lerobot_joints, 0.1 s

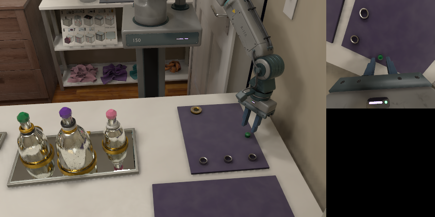R joints -33 67 -7 60 1 52 86, 654 305 59, 5 -9 -99, -83 -55 0, 31. Torso joints 600. Base. Camera 1404 -46 769, -77 6 -63, 7 100 0
{"j1.pos": -32.8, "j2.pos": 67.3, "j3.pos": -7.4, "j4.pos": 60.2, "j5.pos": 1.1, "j6.pos": 52.5, "j7.pos": 85.8, "grip.pos": 28, "t1.pos": 599.7, "forward.pos": 0.0, "left.pos": 0.0, "turn_left.pos": 0.0}

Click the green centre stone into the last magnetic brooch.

{"j1.pos": -32.7, "j2.pos": 67.8, "j3.pos": -7.4, "j4.pos": 60.0, "j5.pos": 1.1, "j6.pos": 52.2, "j7.pos": 85.8, "grip.pos": 28, "t1.pos": 599.6, "forward.pos": 0.1, "left.pos": 0.0, "turn_left.pos": 0.0}
